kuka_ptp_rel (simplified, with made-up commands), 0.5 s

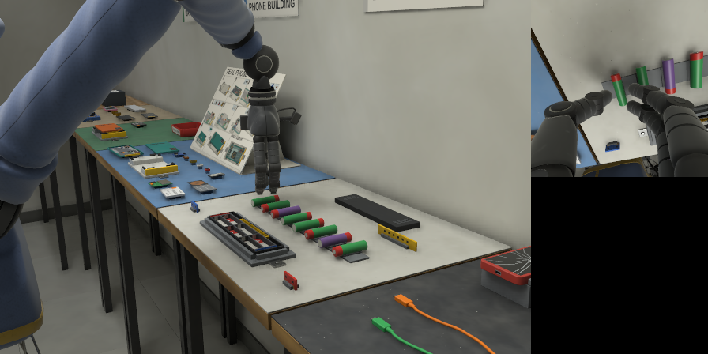R joints -31 141 46 117 -69 37 -87, 649 -267 58, 0 1 -100, -42 -91 -1, 23, tips 0 -23 177, 15 23 178, -15 23 178. Torso joints 371. Base. Camera -19 -1338 402, 51 82 -25, 84 -54 -3

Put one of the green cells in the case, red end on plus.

PTP_REL {A1 0.61, A2 0.43, A3 -0.96, A4 0.18, A5 0.80, A6 0.03, A7 -15.80}
GRIP(22.1)
SET_thumb({thumb_x 0.0, thumb_y -0.7, thumb_z -0.7})
SET_index({index_x 0.0, index_y -0.9, index_z -0.5})
